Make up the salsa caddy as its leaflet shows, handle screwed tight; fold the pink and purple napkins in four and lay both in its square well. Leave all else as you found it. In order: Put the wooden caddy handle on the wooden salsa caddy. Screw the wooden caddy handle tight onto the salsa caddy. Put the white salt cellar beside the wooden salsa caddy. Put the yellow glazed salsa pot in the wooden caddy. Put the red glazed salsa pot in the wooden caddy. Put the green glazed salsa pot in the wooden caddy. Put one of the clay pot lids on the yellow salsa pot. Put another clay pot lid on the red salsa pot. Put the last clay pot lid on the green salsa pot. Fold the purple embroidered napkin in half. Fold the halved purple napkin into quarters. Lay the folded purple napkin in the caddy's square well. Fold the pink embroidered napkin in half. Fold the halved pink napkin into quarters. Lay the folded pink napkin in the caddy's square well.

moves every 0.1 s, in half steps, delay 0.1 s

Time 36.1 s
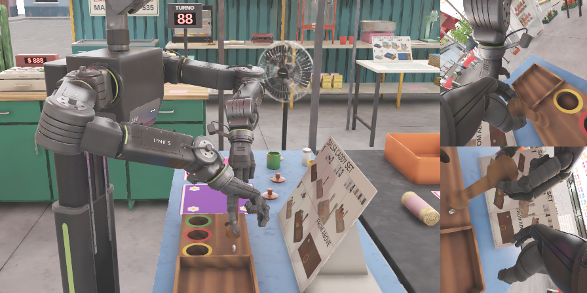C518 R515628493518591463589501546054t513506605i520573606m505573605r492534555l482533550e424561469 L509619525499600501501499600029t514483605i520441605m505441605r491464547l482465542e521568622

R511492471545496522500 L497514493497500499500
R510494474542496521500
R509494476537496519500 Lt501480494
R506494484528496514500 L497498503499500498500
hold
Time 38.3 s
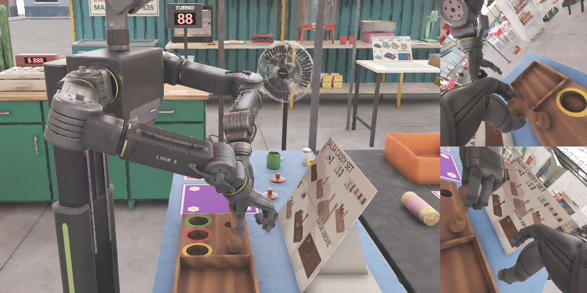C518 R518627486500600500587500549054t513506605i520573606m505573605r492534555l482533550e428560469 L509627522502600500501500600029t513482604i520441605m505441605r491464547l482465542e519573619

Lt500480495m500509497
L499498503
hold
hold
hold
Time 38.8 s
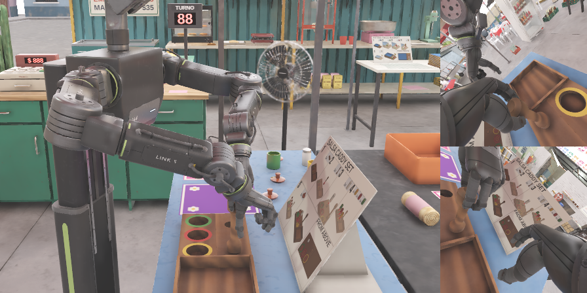C518 R518627486500600500587500549054t513506605i520573606m505573605r492534555l482533550e428560469 L508628522502600500501500600029t513483604i520441605m505441605r491464547l482465542e519573619

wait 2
Lt500484496i498508498m500507497
Lt500494499i499503499m500503499
Lt500501500i500499500m500499500
Lt500501500m500499500
Lt500501500i500498500m500498500
R497496503500498500500t500501500i500499500m500499500 Lt500502500i500498500m500498500
R497492508500490500500t500505500m500498500 Lt500505500i500495500m500494500r500500501l500500501
R496488511500480500500t500501500m500499500 L499496503t500507500i500492500m500492500l500501503
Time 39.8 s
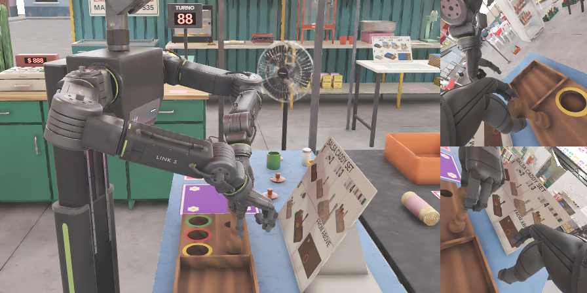C518 R518627486500600500587500550053t513507605i520572606m505572605r492534555l482533550e428560469 L509628522502600500501500600035t513486604i520438605m505438605r491464547l482465542e519573619

R495484518500470500500t500504500i500498500m500497500 L499484503t500505500r500502505l501502503
R494480520500462500500t500498500i500499500m500501500 L499466503t499500500i500498500m500498500r500501503l500501503
R494478522500456500500m500501500 L499444507t500504500i500495500m500495500
R494476522500454500500i500501500 L495432518t500510500i500490500m500490500r500500502l500500501
R494476522500454500500 L488442549500498500500t500515500i500485500m500485500l501500501
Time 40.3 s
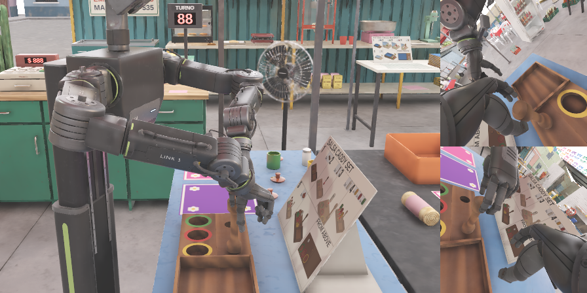C518 R517624489500600500572500569051t513508605i520571606m505571605r492534555l482533550e430560470 L509622522502600500501500600051t513493604i520429605m505429605r491465551l481467546e520571619

R493476523500454500500 L483462586501498502500t500516499i500487500m500484500l501500501
R491476526500454500500 L477482617501496502500r500500502l500500501e523488603
R490476528500454500500 L474498631502496504500i500495499l500500501e518490612
R490478533500454500500 L474524627r500500502l500500501e510506607
R489482535500454500500 L476552611502498504500l500500501
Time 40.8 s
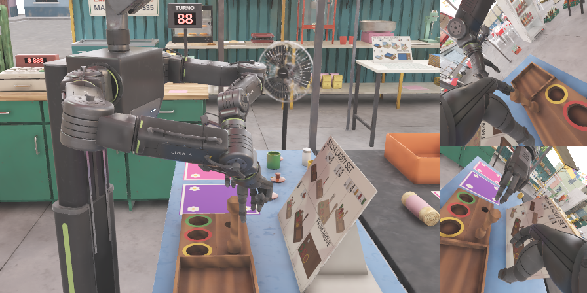C518 R516619494501600500546500589052t513507605i520572606m505572605r492534555l482533550e434561471 L505616541502600499499501600080t513510603i520412605m506411605r491466554l482467548e524567635

R489486544500454500500e534494509 L482584578l500500501
R487490549499454503500e533492512 L489608544
R482494560499454503500e533492512 L494622520l501500501
R480496565501454502500 L497626508
R478498571500454500500 L498616505
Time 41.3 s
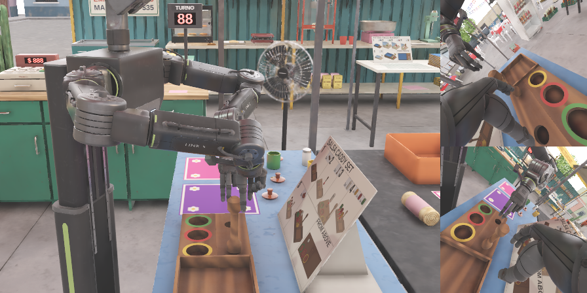C518 R513617504500600499514501599052t513507605i520572606m505572605r492534555l482533550e440560473 L503635553500600500498500600080t513511603i520411604m506411605r491466555l482467549e523576648

R479498572500454500500 L497604503
R478498575500454500500 L495582504
R479498572500456500500e539490520 L497562503
R481504561501462502500e538490518 L497536503
R486508548500470500500e534488518 L499518503
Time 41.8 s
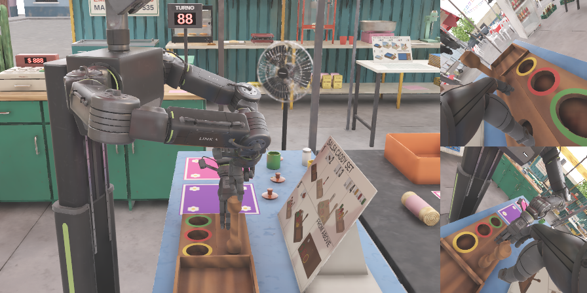C518 R509617518501600499482501598052t513507605i520572606m505572605r492534555l482533550e446559475 L503654554500600500498500600080t513511603i520411604m506411605r491466555l482467550e519588647

R490508528e523492512
R495506513500492500500e511500506
Re506498504
hold
R499498503
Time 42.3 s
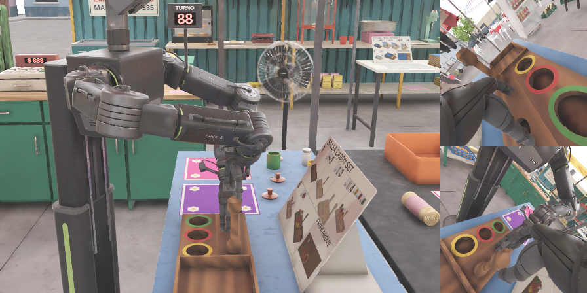C518 R508618522500600500471500596052t513507605i520572606m505572605r492534555l482533550e450558477 L503655554500600500498500600080t513511603i520411604m506411605r491466555l482467550e519590647

hold
hold
hold
R499508503 L498504501
R499518503 L496510502
R499532503 L496516502
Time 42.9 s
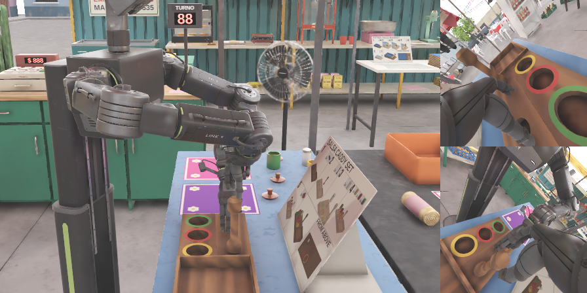C518 R508619523500600500471500596052t513507605i520572606m505572605r492534555l482533550e450557477 L503655554500600500498500600080t513511603i520411604m506411605r491466555l482467550e519590647

R498540501 L497516503
R498540501 L499512503
R496534502t500502500i500498500m500497500
R497522503t500508500i500492500m500492500
Rt500511500i500489500m500488500
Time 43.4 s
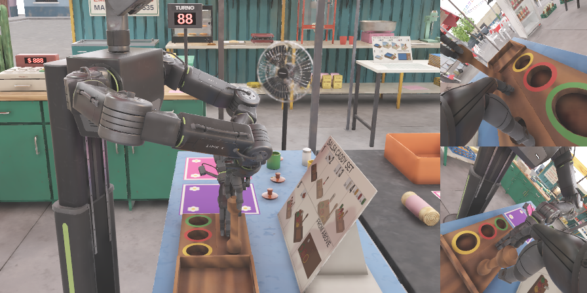C518 R508626523500600500471500596051t513507605i520571606m505571605r492534555l482533550e451561478 L503658554500600500498500600080t513511603i520411604m506411605r491466555l482467550e518592647

R499502503t500511500i500489500m500489500
Rt500502500i500498500m500499500
Rt500507498i500498499m500499499r500500499l500500499
Rt501515496i499495498m500495498r500500497l501500498
Rt501518495i499492498m500493498
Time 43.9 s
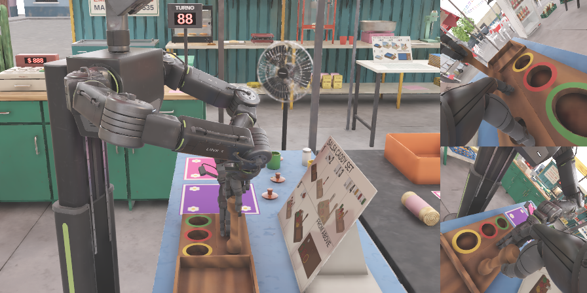C518 R508628523500600500471500596031t513517604i520561605m505561605r492534555l482533549e451562478 L503658554500600500498500600080t513511603i520411604m506411605r491466555l482467550e518592647

Rl501500498
Rt501519495i499490498m499491497r500500498l500500498
Rr500500498l500500498
Rm500491498r500500498l500500498
Rm500492498r500500498l500500498
hold
Rr500501498l500501498
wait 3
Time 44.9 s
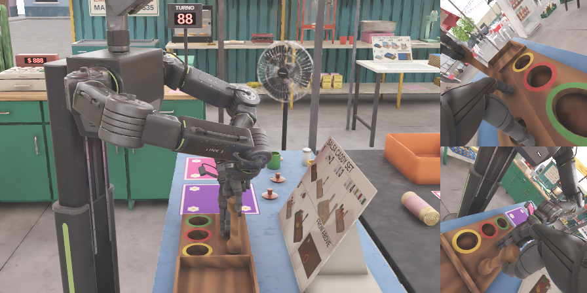C518 R508628522500600500471500596029t513518604i520560605m505559605r492535548l482534543e451562478 L503658554500600500498500600080t513511603i520411604m506411605r491466555l482467550e518592647

Rr499501499l500501499
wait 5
L497498503
hold
hold
hold
L500500504
L499504503
L499510503
L499514503
R499500503 L499518503m500499500
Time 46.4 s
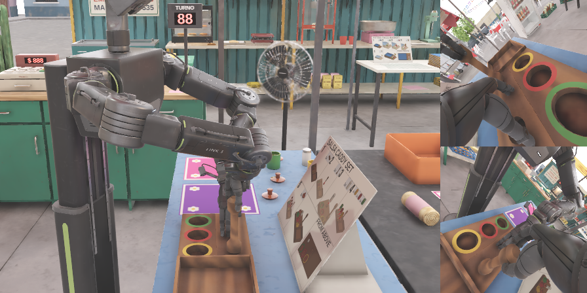C518 R508628523500600500471500596029t513518604i520560605m505559605r491535547l482535543e451562478 L503659554500600500498500600080t513511603i520411604m505411605r491466555l482467550e518592647

L499520503
hold
hold
Lm499498502
L498518505
Lm499497502
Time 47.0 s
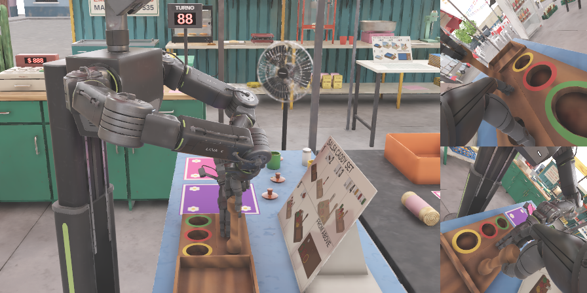C518 R508628523500600500471500596029t513517604i520559605m505559605r491535547l482535543e452562478 L503659554501600497498503600080t513511603i520411604m506412604r491466555l482467550e518593647

Lt500498501
L499518503
hold
L499518503
R499498503500512500500t502526492i499488497m500489496r500501500 Lm500498502
R499498503500534500500t502528491 L499520503
R498498501500556500500e463490479
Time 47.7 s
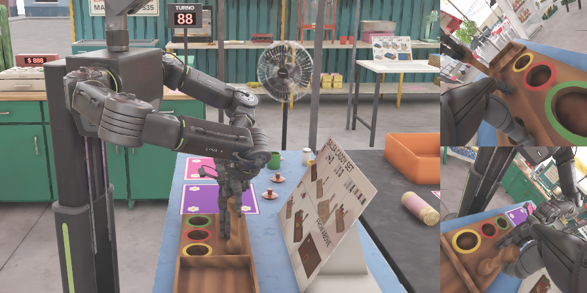C518 R508628523500600499473501596029t513517604i520559605m505558605r491535547l482535543e451562478 L503659554501600497498503600080t512511603i520411604m505411605r491466555l482467550e518593648

R498498501502568499500t503527492 Lm499497502
R498500501502586499500
R500500500500608500500t504524493i498491498m500491496
R500500500500624500500t504522494i499492498m500492497e436468478
R500500500502624499500t504521494 Lm499497501
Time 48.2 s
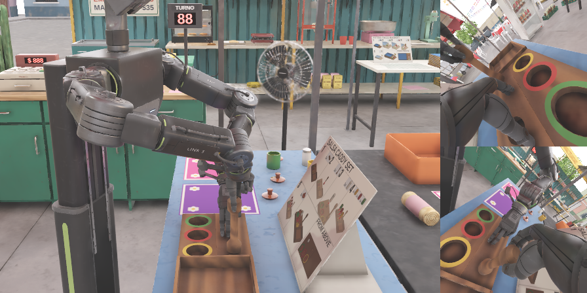C518 R508628523500600498523502597029t511517604i520558605m505558604r492536547l482535543e441560473 L503659554501600496498504600080t513511603i520411604m505411606r491466555l482467550e517593648

R496500502504616498500t504520495e458472488 Lt501498501
R495500504504612498500t504521494e462516488
R497500503503612497500t505522494i498491498m499490497
R499500503501620497500t506523494i498490498
R501498502500630496500t508524493m500488496
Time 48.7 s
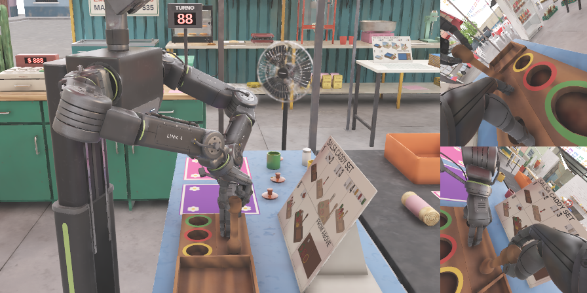C518 R508628523498600499588503548029t510518604i520559605m505560604r492536547l482535543e432558470 L503659554501600496498504600080t513511603i520411604m506411606r491466555l482467550e517593648

R501498502502622495500t504514497i499493499m500492498 Lm499497500
R501498502501586493500t500502500i500498500m500498500 L499520503
R499498503500528496500t498499500i500500499m500501500 Lt500498501
R499500503500456500500t499498500i500501500 Lm499497501
R498500501499404503500t500498500i500502500m500501500e465472489 Lm499497501
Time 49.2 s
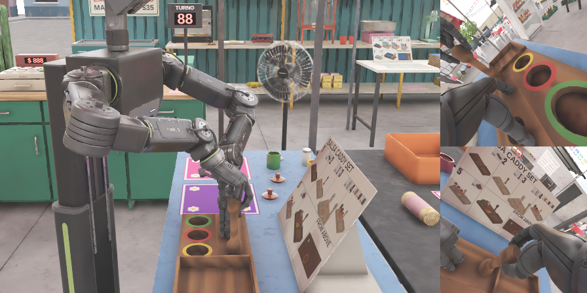C518 R508628523500600500598500481031t510517604i520561605m505561605r492536547l482535543e436564472 L503659554501600497498503600080t513511603i520411604m505410605r491466555l482467550e517593648

R497500499501380502500t500497500i500502500m500502500
R499498498502378499500i500502500m500502500e488454497 Le499502492
R503498497503384497500m500502499 L499522503
R507496495503388497500e523486507
R507498497503386497500t501499500i500501500m501500500r500499501l500499501e538500512
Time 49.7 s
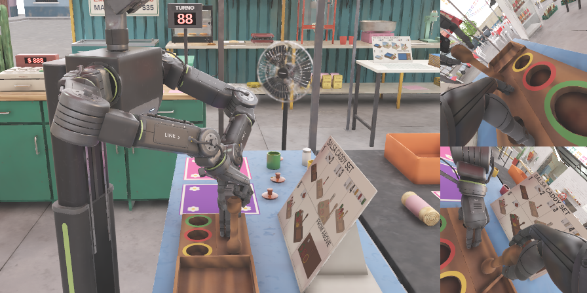C518 R507628523498600498585503553038t509514604i520563605m505565605r492536547l482535543e432558470 L503659554501600497498503600080t512510603i520411604m505410605r491466555l482467550e517593648

R504496498504376498500t502499500r500499504
R503496501504364500500r500499503l500499504
R502496504505356502500t502500500i500501500r500499506e590528537 Lm499498502
R502498504505366502500t502505500i500496500m500497500r500499505l501499506
R502498504503408501500i500495500m500495500
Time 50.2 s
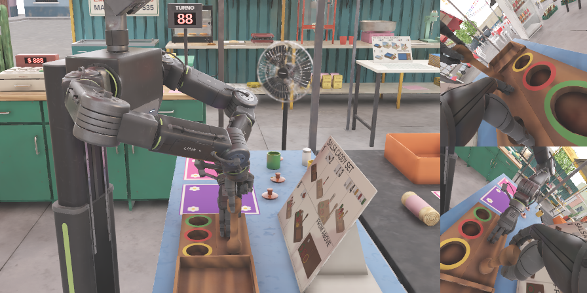C518 R508628522500600498512502599039t511513604i520565605m506565605r492534552l482534546e443561474 L503659554501600497498503600080t512510603i520411604m505410605r491466555l482467550e518593648

R498500501503466501500t501505500i500495500
R497500499500538500500t500503500i500499500m499500500e475494487 Lt501499500e500502489
R497502499498594501500t500514498i500495499m500497499r500500499l500500499 L498522501m499498501
R499502498500630500500t502526493i499490497m500491497r500500497l500500498 L498520501
R499500498500640500500t504532489i498486496m500487496e419466470
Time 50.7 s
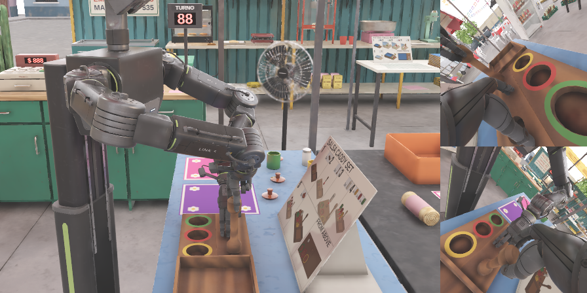C518 R508628523500600499495501600032t512515605i520560605m505561605r492534555l482533550e446561475 L503659554501600497499503600080t513511603i520411604m505410605r491466555l482467550e517593648

R498500501502632499500t505528491m499490497l501500498 Lm499498501
R497498503504620498500t506526492m499489497r500500498l501500498e452464486 Lt501498501
R497500503504612498500t506521494i499489497m500491497r500500498e459498487
R498500505504612498500t505518496i499491498m500493498r500500498l500500498e467532490 Le499500487
R497500503501616497500t505514497i499493499m500495499r500500498l500500498 Lt501498500
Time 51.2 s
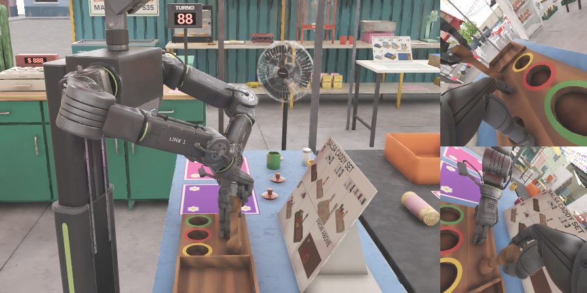C518 R508628522499600498576502565029t510518604i520560605m505559604r492534551l483533547e434556471 L503659554501600497499503600080t513511603i520411604m505410605r491466555l482467550e517593648

R499498503500628496500t506510498i499494499m500496499r500500498
R501498502499632494500t505507499i500496499m501497499
R502498504501600493500t501502500i500497500m500498500r500500501
R502498504500550496500t499499500i500499500m500499500l500500501 Lt501497500
R500500500499476498500t498498500i499500500m500499500
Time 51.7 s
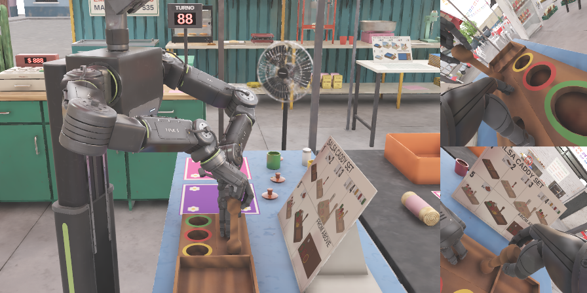C518 R508628523499600500599501487031t511518604i520561605m505562605r492533549l482533545e436564471 L503659554501600497498503600080t513511603i520411604m505410605r491466555l482467550e518592647

R499502498500416500500t499498500i499502500m500500499e465476489 Lt501496501
R498502496501384502500t500498500i500503500m500501500 Lt501495501m499500502
R498498496502378499500t500496500i500504500m500503500e480454494 Le498506490
R503496497504382498500t500497500i500502500m500502500
R505496496503386497500m500502499 Lt501496501
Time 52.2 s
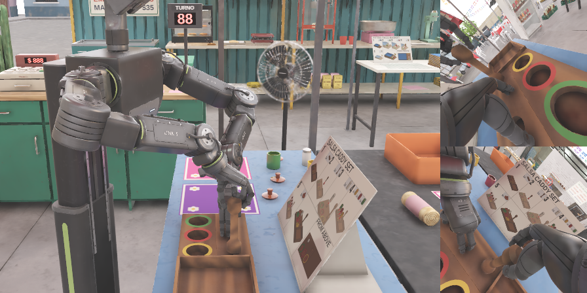C518 R507628523498600499594503533037t509515604i520564606m504565605r492533551l482533546e432560470 L503659554501600497499503600080t513510602i520411604m505409605r491466555l482467550e518592647

R508496494503388497500t501498500m500500499r500500501l500500501e530500509
R506496498504378498500t502500500m501499500r500500503e548516514
R504496500504368498500t502500500l500499502 Lm499501501
R503496503504358500500t502501500r500501503e584528533
R501498502504360500500t502503500i501497499m500499500r500500503l500500503
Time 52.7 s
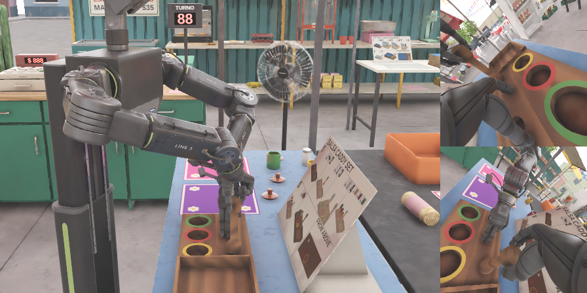C518 R508628522499600498538502593040t511512604i519565606m505565605r492533553l482533547e439559472 L503659554501600497499503600080t513510603i520411604m505410605r491466555l482467550e518592647

R501498502503394501500t501505500i501495500m500496500e577510536
R499500503503444501500t501505500i500495500m500496500
R500500500501518502500t500499500m500496500
R499500498498580501500t500507499i499498499m500499499r500501499
R497500497498622501500t501521496i499493498m500494498r500500498l501501498e419482463
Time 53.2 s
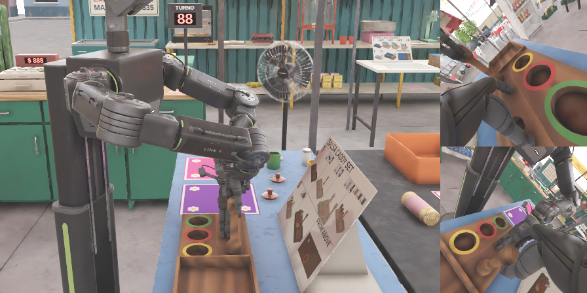C518 R508628523501600500477500597034t513514605i520559605m505561605r492533556l482533550e450562477 L503659554501600497499503600080t513510603i520411604m505410605r491466555l482467550e518593647

R497500497500638500500t503532490i499487496m500489496r500500497
R497500499502636499500t505532489i498485496m499488496e428460475 Lm499501502
R499500503504624498500t507530490i498483495m499487496r500500498l500500498
R497500503504614498500t507525492i498485496m499488496r500500498e460488489
R496500506503612497500t507522494i499488497m500491498r500500498l500500498e464530487
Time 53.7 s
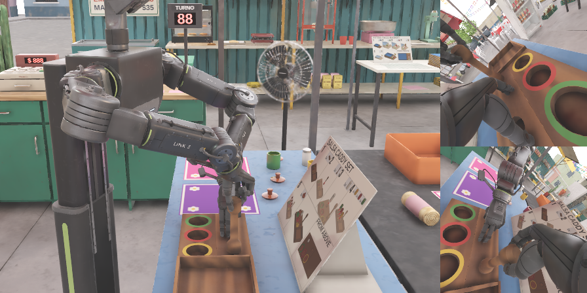C518 R508628522499600498562502579028t509518604i520559605m505559604r492534553l482534548e436556471 L503659554501600497499503600080t513510603i520411604m505410605r491466555l482467550e518592647

R498500505501614497500t507517496i499491498m501494498r500500498l500500498 Lm500502502
R499498503500624496500t508513498i499493499m501496499r500500498 Lt500496501
R501498502500634496500t508509499i499495499m501496499
R502498504501610493500t503504500i500497500m500498500 Lm499501502
R502498504500568496500t498500500i500499500m499499500r500500501l500500501
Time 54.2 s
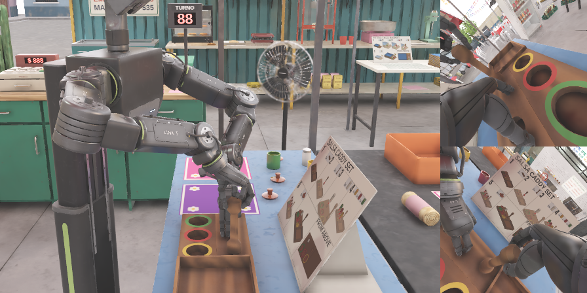C518 R508628522498600499600502507030t510518604i520561605m505561605r492533550l482534545e433563470 L503659554501600497498503600080t513510603i520411604m506411605r491466555l482467550e518593647

R501498502499498498500t497499500i500500499m499499500e499494498
R498500501500432500500t498499499i500501499m500500499e470478491
R497502499500392500500t499498500i500502500m500501500
R499500498502378499500t500496499i500504500m500503499
R501498497502380499500e496460500 L499522503e499504494
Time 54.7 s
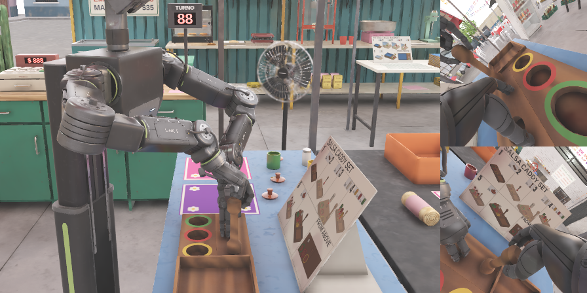C518 R508628523498600499599502510034t508516604i520562605m504563605r492533551l482534546e433562470 L503659554501600497498503600080t513509603i520411604m505410605r491466555l482467550e518592647

R505496496503384497500i500501500 Le499506492
R507496495503388497500t500499500e527490508
R507496497503382497500t502499501m501499501r500500502l500500501e541508513
R504496500504370498500t503500501i500501500r500500503l500499502e565520520 L499520503
R503496503504360500500
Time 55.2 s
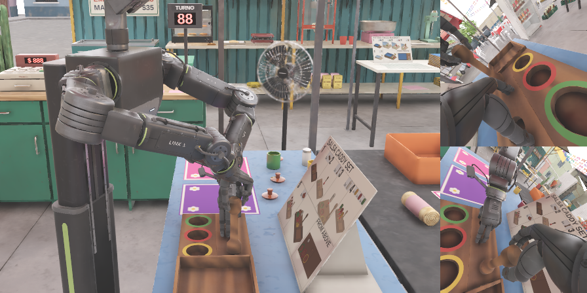C518 R508628522499600498559502581040t509512604i520564605m504565604r492533551l482534546e435558471 L503659554501600497498503600080t513509603i520411604m505410605r491466555l482467550e518592647

R502496504504356500500t502501500r499500503l500500503 Lt500497501
R502498504503382501500
R501498502503426501500t501501500m500501500
R500500500 Lt499497500
hold
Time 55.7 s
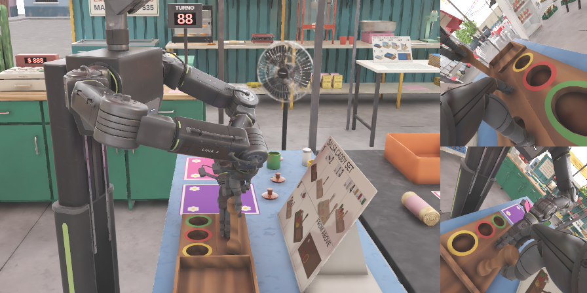C518 R508628523501600500476500597039t512513604i520565605m505565605r491533555l482533550e450563477 L503659554501600497498503600080t513509603i520411604m506410605r491466555l482467550e518592647

hold
hold
Lm499502501
hold
R501502497t500502500 Lm499503501
R500502496 Lm499503502
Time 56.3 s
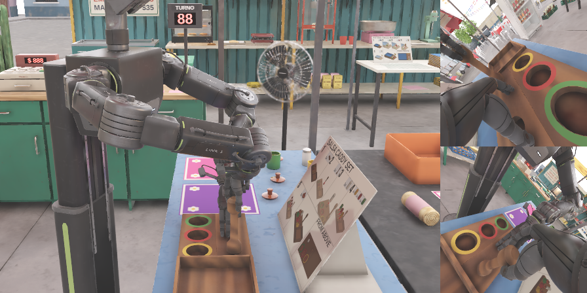C518 R508627523500600500471500596040t512513604i520565605m505565605r491533555l482533550e451563478 L503659554501600498498502600080t513509603i520411604m505410605r491466555l482467550e518592647

hold
R501502497t501500500 L499520503505498502500
Rt500499500
hold
hold
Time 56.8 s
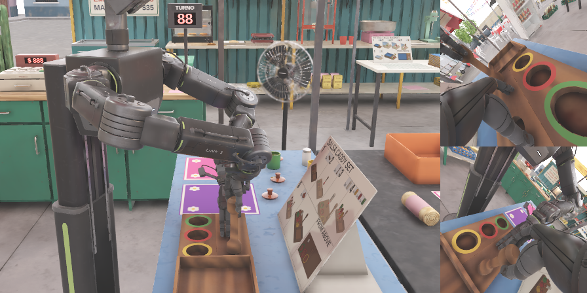C518 R508628522500600500472500596039t513513604i520565605m505565605r491533555l482533550e451563478 L503659554501600498498502600080t512509603i520411604m505410605r491466555l482467550e518592647

Lm499504502
Rt500504500i500497500m500496500
Rt500505500i500496500m500495500
R500500500500514500500t500505500i500496500m500495500e494492496
R500500500500556500500t500502500i499500500m501500500
R500500500500598500500t501513497i499496499m500496498r500501499l501500499 Lm499504503
R497500499500630500500t502525493i499489498m500490497r500500498l501500498e413478460 Lt500497501
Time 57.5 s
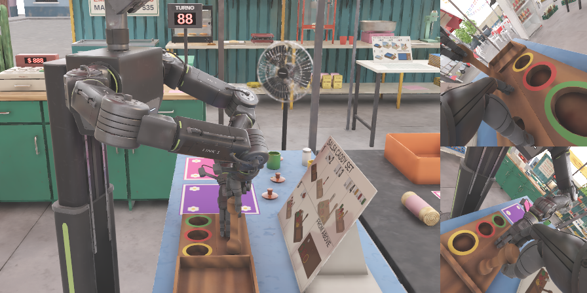C518 R509628522500600499487501599033t512516605i520562605m506561605r491533555l482533550e450562477 L503659554500600498498502600080t513509603i520411604m505410605r491466555l482467550e518592647

R497500499499638498500t504532488i499485496m499487495r500500497
R498500501501632497500t505529490i499486497m499489496l500500498
R499498503503620497500t506527491i498485497m499487496r500500498l500500498
R497498503504612498500t506523493i498487497m500489497r500500498e463498490 Lt501497500
R498500505504612498500t506520495i498490498m500491498r500500498l501500498e470530491 Le499508492
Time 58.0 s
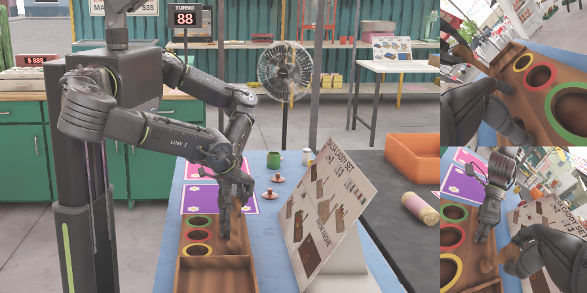C518 R508628522499600498571502570028t510519604i520560605m504559604r491533552l482533547e435557471 L502659554501600497498503600080t512509603i520411604m505410606r491466555l482467550e517592647

R498500505501616497500t506515497i499492499m501494499r500500498 Lm499504502
R499498503500628496500t507511498i499494499m501496499r500500498l500501498
R502498504499630494500t506507499i499496499m500497499l500500499
R503498503499598494500t501502500i500498500m500498500r500500501
R503498503500548496500t499500500i500499500m499499500l500500501 Lt501498501
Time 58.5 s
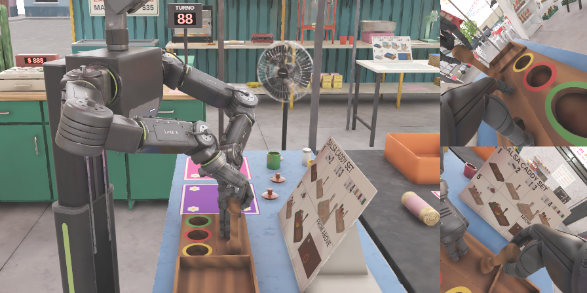C518 R508628522499600500600501493030t510518604i520561605m505560605r492533549l482534544e433563471 L503659554501600497498503600080t513509602i520411604m505411606r491466555l482467550e517593648

R503500503499476498500t499499500i500501500m500501500l500500501
R501500502498416501500t500499500i500502500e464476487 Lm499503501
R498500501500384500500t501499500i500503500m500502500
R499500498502378499500t501495500i500504500m500504500r500500501l501500501e482454495 Le499504492
R503496497502382499500t503496500i500502500m500505500r500500502l500500501
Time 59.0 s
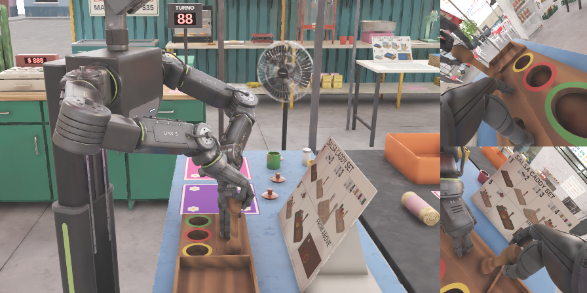C518 R508628523498600499597502525035t508516604i520564605m504563605r492533551l482534545e432563470 L503659553501600498498502600080t513509603i520411604m505411605r491466555l482467550e517593647

R506496498501386497500t503498500l500500501 Lt502498500m499502502
R507496497501388497500m501500500r500500502l500500501e533500510
R504496500504378498500t502501500m501498500r500500502l500500501e549516513
R503498501504368500500l500500501
R502496504504358500500l500500501
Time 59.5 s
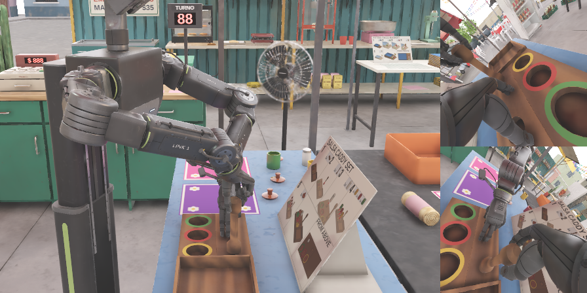C518 R508628522500600497546502589040t512513604i520565605m505566605r492533554l482534547e436559471 L503659554501600498498502600080t513508603i520411604m505410605r491466555l482467550e518593647

R502498504504358500500t500502500i500497500m500498500r500501502l501499503e597520543
R502498504503394501500t500505500i500495500m500495500
R501498502501444502500i500495500m500495500
R500498500501518502500t500504500m500496500
R497500499499580503500t501510498i499495499m500496498r500500499l500500499
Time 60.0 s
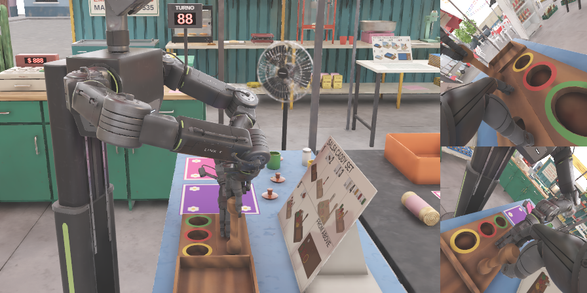C518 R509628522501600500474500597032t513516605i520561606m505561605r492534556l482533550e451562477 L503659554500600498498502600080t513508603i520411604m506410605r491466555l482467550e518593647

R497500499500622500500t502522494i499489497m499491496r500500497l500500498e418484462
R497500499500640500500t504527491i498486496m499489495
R497500499502636499500t504524493i498488497m500490497l501500498 Lm499503503
R498498501504624498500i498487497m500490497r500500498l501500498
R497498503504614498500t504520495i499488498m500491498r500500498e460488489
